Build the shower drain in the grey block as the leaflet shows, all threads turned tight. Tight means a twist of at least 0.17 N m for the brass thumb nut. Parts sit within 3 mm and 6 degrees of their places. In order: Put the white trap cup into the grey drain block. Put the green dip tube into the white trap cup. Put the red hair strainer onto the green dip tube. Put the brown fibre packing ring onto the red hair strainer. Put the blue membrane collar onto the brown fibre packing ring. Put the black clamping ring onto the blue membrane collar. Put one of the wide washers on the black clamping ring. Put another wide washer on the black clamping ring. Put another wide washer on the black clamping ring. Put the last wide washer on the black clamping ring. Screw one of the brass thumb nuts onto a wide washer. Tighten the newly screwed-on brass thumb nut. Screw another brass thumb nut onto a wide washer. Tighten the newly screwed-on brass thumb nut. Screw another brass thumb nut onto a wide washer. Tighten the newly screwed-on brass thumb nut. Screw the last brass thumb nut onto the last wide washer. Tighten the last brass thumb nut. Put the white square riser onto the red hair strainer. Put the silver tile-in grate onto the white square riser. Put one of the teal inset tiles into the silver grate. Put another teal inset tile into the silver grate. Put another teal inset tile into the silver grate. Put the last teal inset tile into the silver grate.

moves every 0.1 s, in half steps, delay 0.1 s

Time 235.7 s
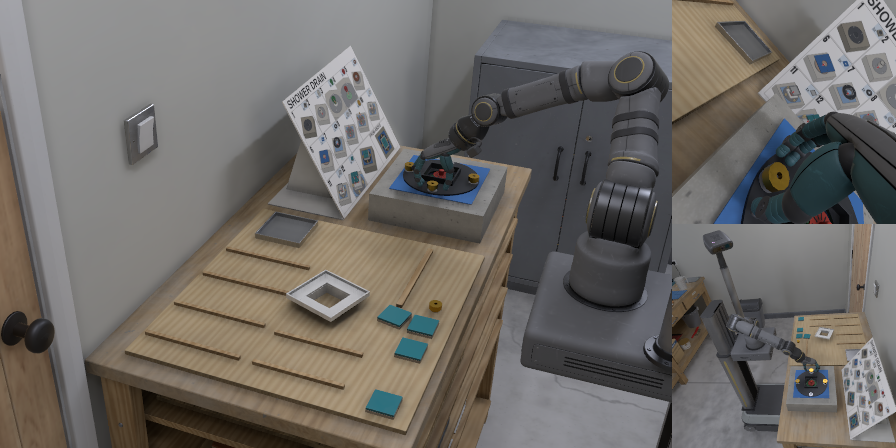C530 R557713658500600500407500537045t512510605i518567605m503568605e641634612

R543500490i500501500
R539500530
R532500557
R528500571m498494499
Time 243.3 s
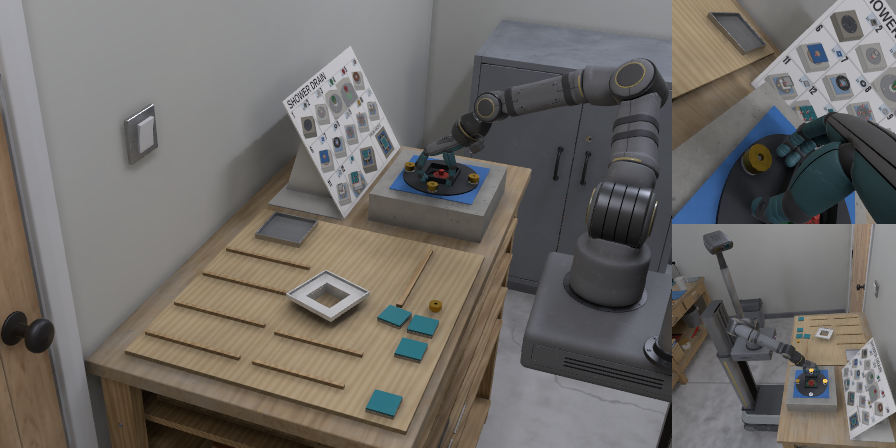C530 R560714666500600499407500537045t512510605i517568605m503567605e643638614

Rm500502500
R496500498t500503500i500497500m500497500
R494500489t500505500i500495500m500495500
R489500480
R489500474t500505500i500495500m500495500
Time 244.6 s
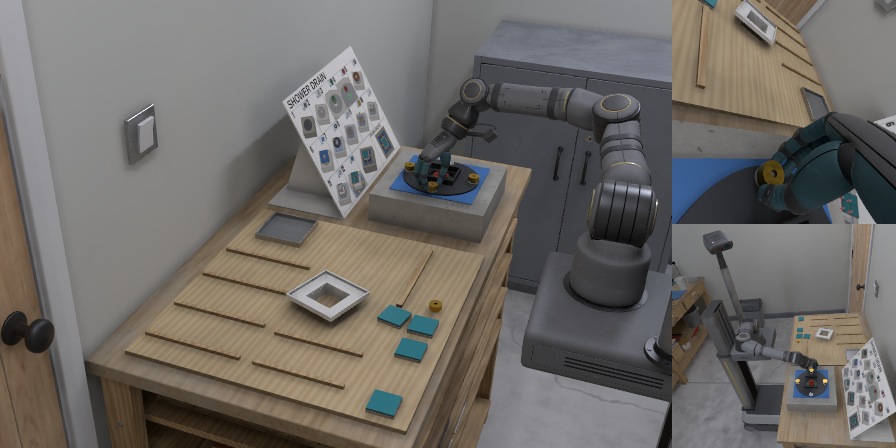C530 R558713662500600500414500449020t513522605i517555606m503553605e640659626

Rm500495500
R503500497501484498500t501510498i499493498m500499499
R505500498499500497500t501517496i499488497m500497498
R503500499498516499500t502524492i499484495m501494496
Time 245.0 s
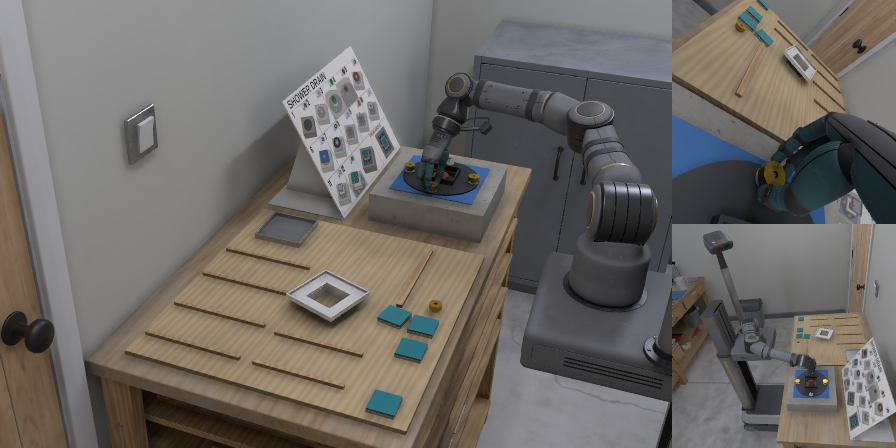C530 R558714661499600500433500426018t513522604i518555605m503551605e629664628

R503498499500530500500i499484495m501492496
R503498497500542500500
R503498497501546498500e555484489
R502498496501548498500
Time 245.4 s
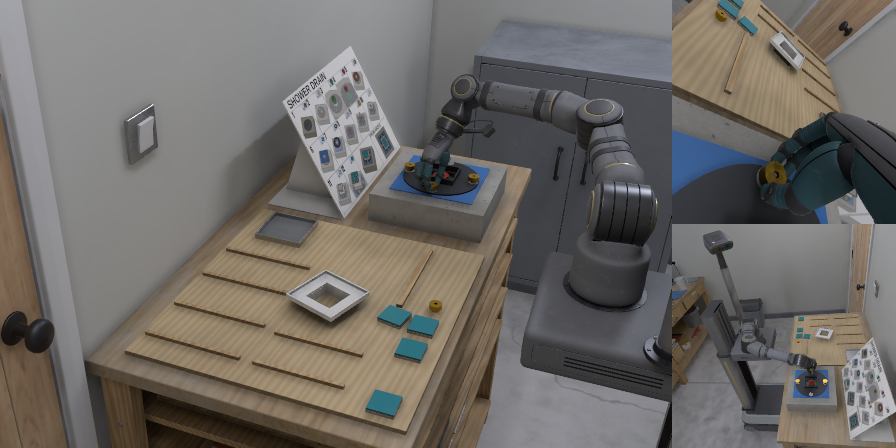C530 R558714661499600500422499438016t511524604i518554605m503551605e633663627

R502498496500548500500
R501498498500550500500t507522492
R501498498500550500500
R501498498500550500500
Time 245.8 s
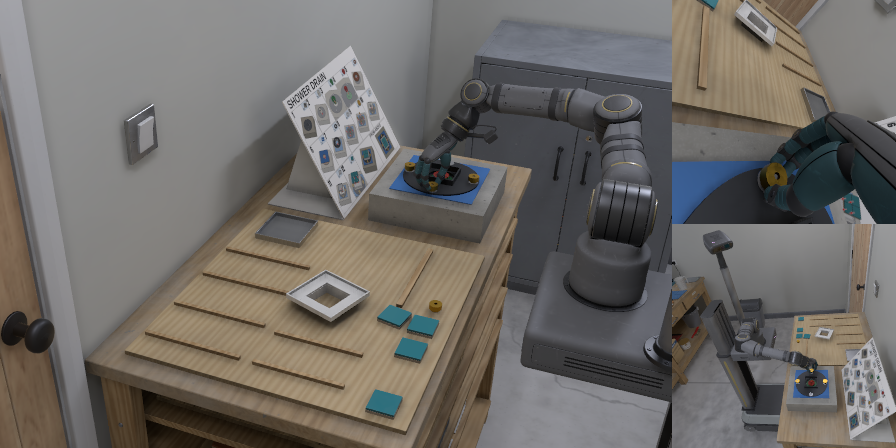C530 R558714661500600500408500462015t507524604i518552605m503552605e641660625

R501500498500546500500t511522492i499487495
R501498498500532500500
R503498499500518500500t515522492m500490496
hold
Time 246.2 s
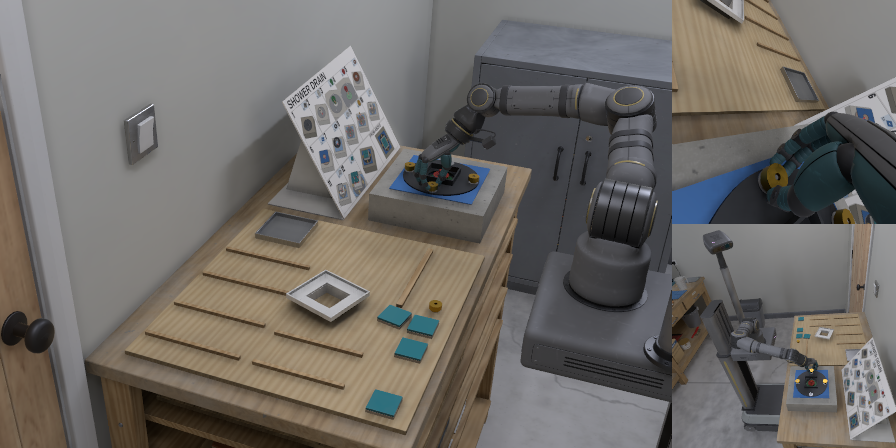C530 R558714661500600500401500483015t505525603i518551605m504552605e645654622

hold
Rt517522492
hold
hold
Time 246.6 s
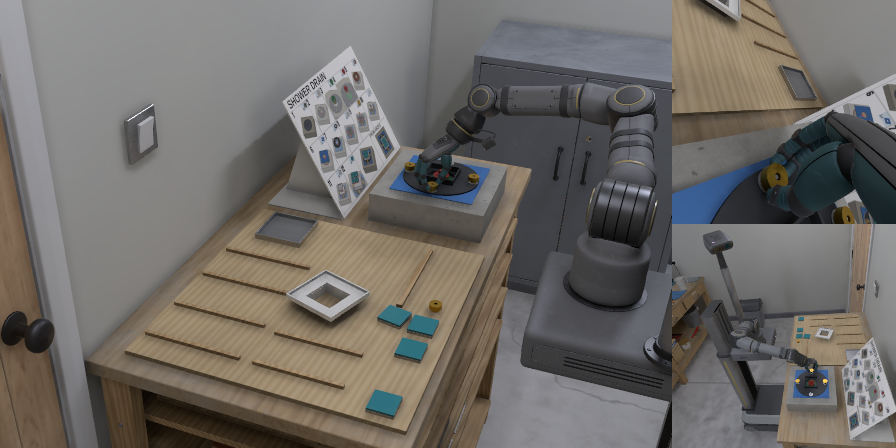C530 R558714661500600500401500485015t506525604i518552605m503552605e646654622

R501498498500516500500
R501500498500528500500t517523491
R501500498500526500500
hold
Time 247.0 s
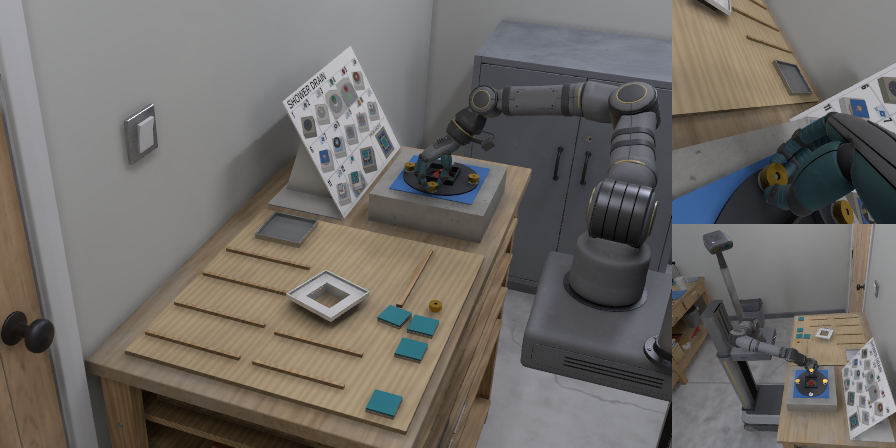C530 R558714661500600500400500493015t508524604i518552605m503552605e646652621

R501500498500508500500
hold
hold
hold
R501498498t509512497i499493498m500495498
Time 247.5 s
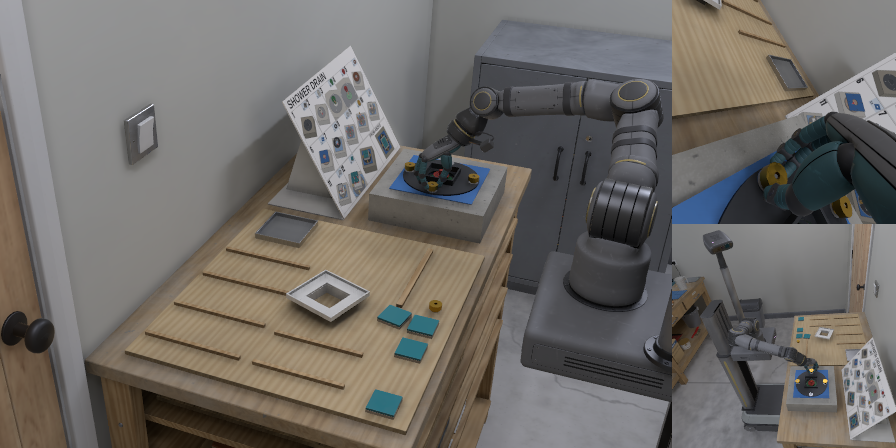C530 R558714661499600500400499497016t508524604i518552605m503552605e647650620

R501496498t499500500i500499500m500499500
Rt500499500i500501500m500501500
R501496498t501499500i500502500m500501500
Rt502498500i500502500m500502500
Rt502498500i500502500m500502500
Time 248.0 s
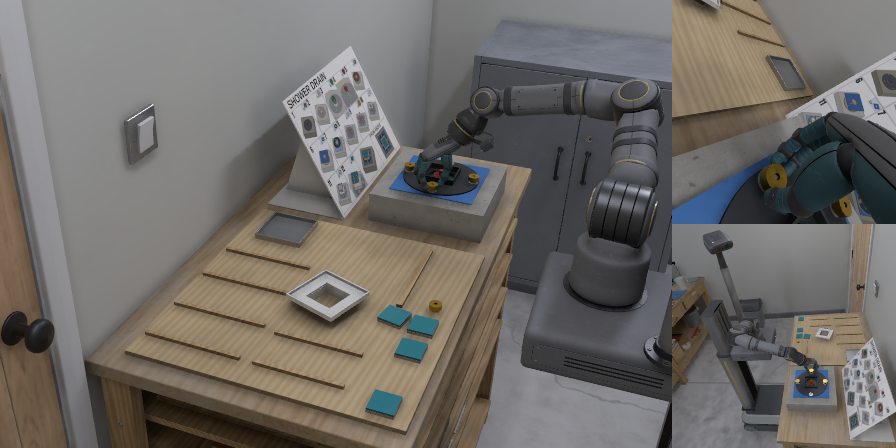C530 R558713661499600500400499498020t507522604i518555605m503555606e647650620

Rt503493500i500507500m500508499
Rt503495500m501507499
Rt503497500i500504500m501505499
hold
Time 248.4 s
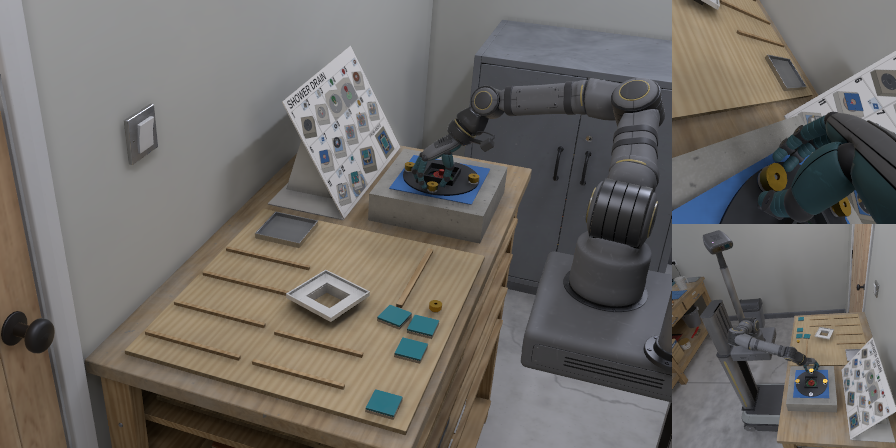C530 R558713661499600500400499498032t510517604i518561605m503561605e647650620

R498496499t502500500
R498492499
R498484499
R499476502
R499466502
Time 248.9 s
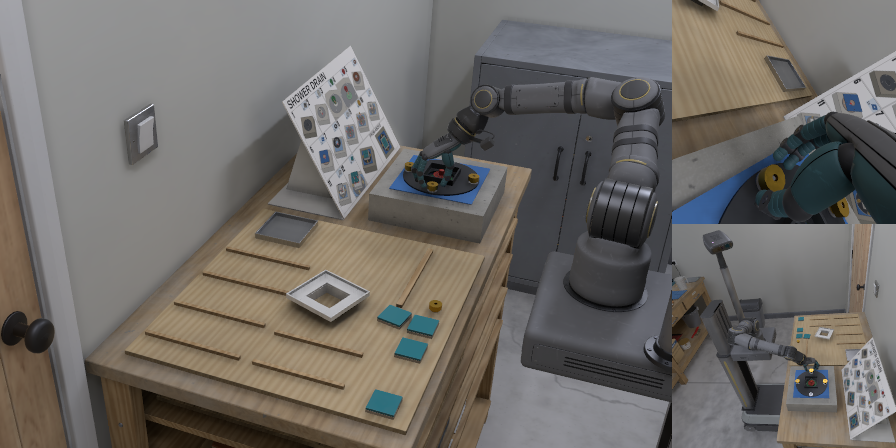C530 R558712661500600500400500498033t512517604i518561605m504562605e647649620

R498460499
R498470499
hold
hold
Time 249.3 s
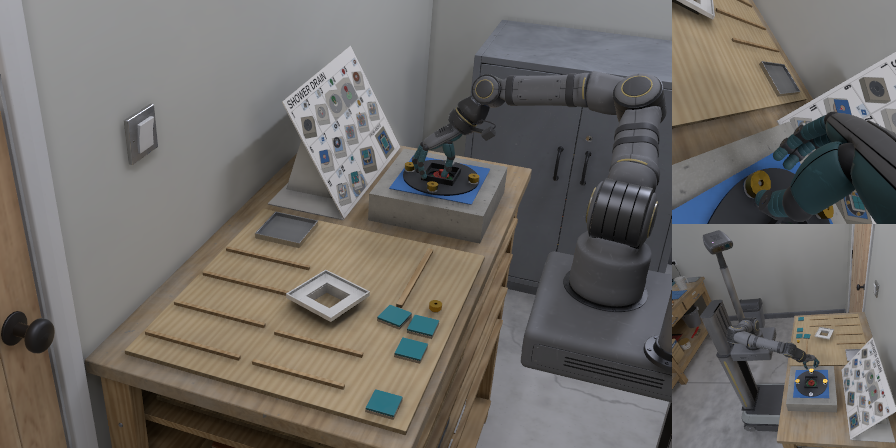C530 R558706661499600500400500498033t512517604i518561605m504562605e647647619

hold
hold
B500496500
B501483499
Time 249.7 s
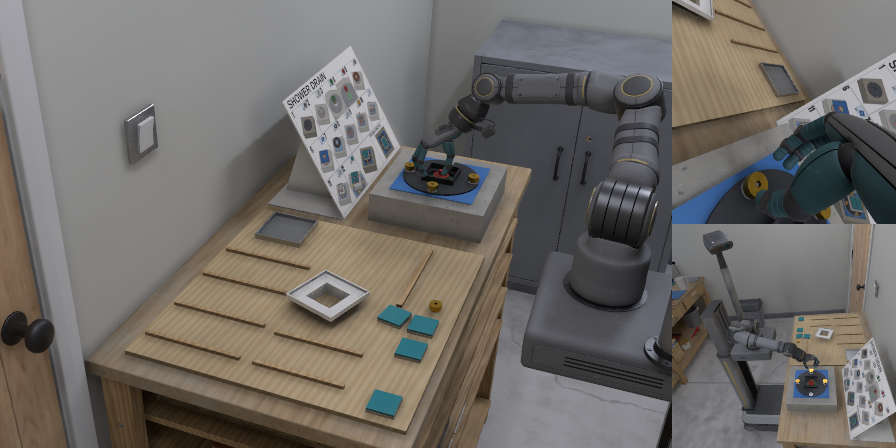C530 R558706661499600500400499498033t512517604i518561605m504562605e647647619

R501500503 B501468499
B501456498
B501452498
B501456498
